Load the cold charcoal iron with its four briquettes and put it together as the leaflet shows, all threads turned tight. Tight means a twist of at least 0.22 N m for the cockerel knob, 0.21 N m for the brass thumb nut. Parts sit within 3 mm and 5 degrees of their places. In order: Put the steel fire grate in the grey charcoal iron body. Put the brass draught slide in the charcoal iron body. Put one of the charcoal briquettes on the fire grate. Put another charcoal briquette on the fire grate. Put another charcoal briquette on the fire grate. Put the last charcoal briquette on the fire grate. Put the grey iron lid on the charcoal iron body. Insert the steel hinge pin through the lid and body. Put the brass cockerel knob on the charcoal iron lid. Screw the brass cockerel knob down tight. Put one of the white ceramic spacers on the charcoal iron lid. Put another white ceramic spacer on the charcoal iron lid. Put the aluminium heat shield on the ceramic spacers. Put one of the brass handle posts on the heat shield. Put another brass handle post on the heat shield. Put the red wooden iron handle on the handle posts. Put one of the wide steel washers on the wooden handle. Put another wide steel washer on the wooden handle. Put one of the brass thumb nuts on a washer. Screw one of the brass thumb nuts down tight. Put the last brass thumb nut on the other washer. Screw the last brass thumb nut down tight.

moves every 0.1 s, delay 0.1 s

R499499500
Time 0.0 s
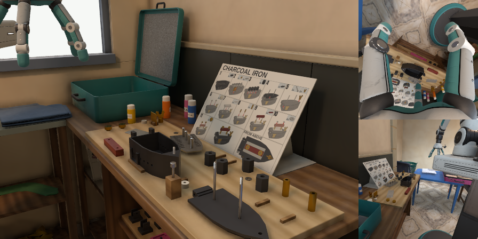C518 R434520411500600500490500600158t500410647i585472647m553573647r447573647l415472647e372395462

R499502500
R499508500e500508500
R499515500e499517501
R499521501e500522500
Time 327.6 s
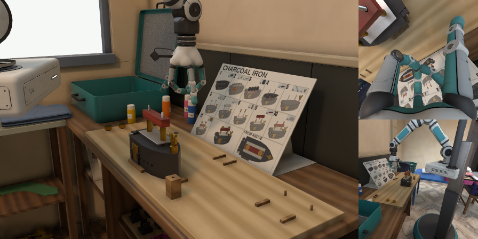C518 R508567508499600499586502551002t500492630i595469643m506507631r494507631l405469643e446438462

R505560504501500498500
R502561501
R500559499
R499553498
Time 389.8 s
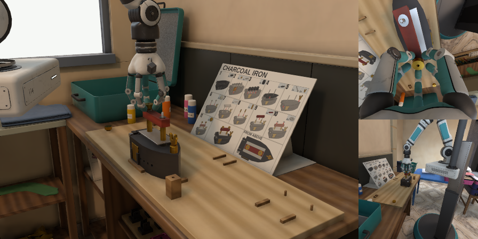C518 R478564485501600499419501559036t500474646i525492647m515521647r485521647l475492646e426422448

R499499499500449500500
R499499499499452500500
R499499499500457500500
R499499499500470500500
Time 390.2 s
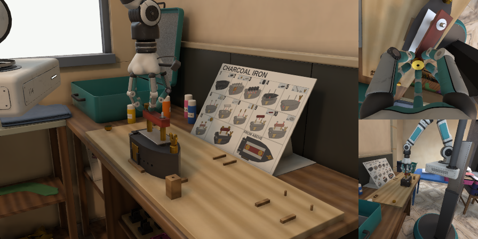C518 R478564485501600499403501477036t500474646i525492647m515521647r485521647l475492646e426422448

R499499498500487500500
hold
hold
Rt500499500
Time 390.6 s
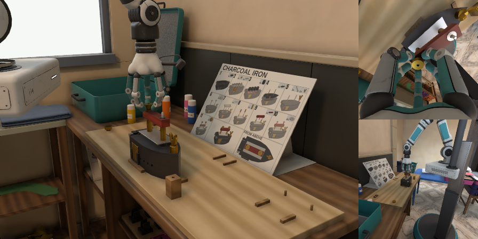C518 R478564485501600499409500459036t500474646i525492647m515521647r485521647l475492646e426422448

R499499499500502500500t500503500i496501500m498497500r502497500l503501500
R499499499500503500500t500504501i495502500m497496500r503496500l504502500
Ri495502500m497496500r503496500l504502500
R500499499500502500500t500504500i495502500m497496500r503496500l504502500
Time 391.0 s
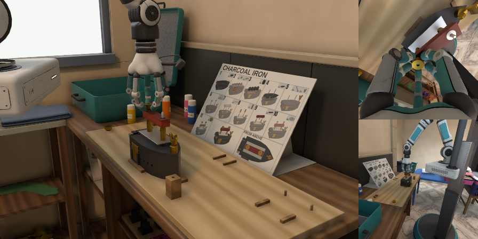C518 R478564485501600499408500462030t500477647i521493647m514519647r487518647l478493646e426422448

R500499499500503500500t500506500i495502500m497496500r503496500l505501500
R499499499500506500500i500500499m497495500r503496500l505501500
R499499499500518500500t500500499m497495500r500499500l501500500
R499500499501533499500t500504498i493502497m497496497r503495497l505501498
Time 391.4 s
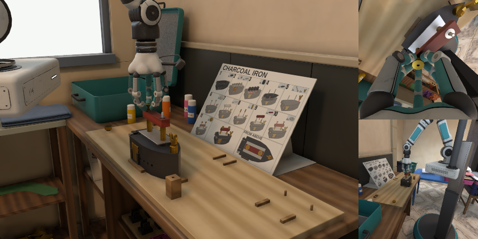C518 R478564485500600499403500475023t500480648i521493647m512515648r489516648l481494647e426422448

R499500499501544499500t500508496i487504495m493493494r506491494l509502495
R499500499500549500500t500511495i485505493m491491492r508489493l513503493
R499499499500550500500i486505493
R499499499500551499500
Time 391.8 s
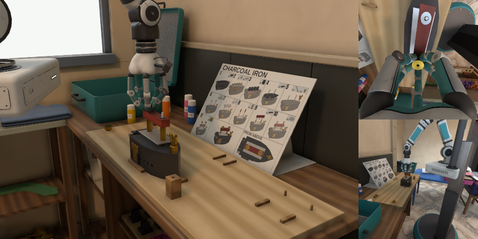C518 R478564485501600499411501545021t500481647i518494647m511514647r489515647l481495647e426422448

R499499498501552499500l513502493
R499499498501551500500
R499499498501551500500
R499499498500551500500i487503494l513501493
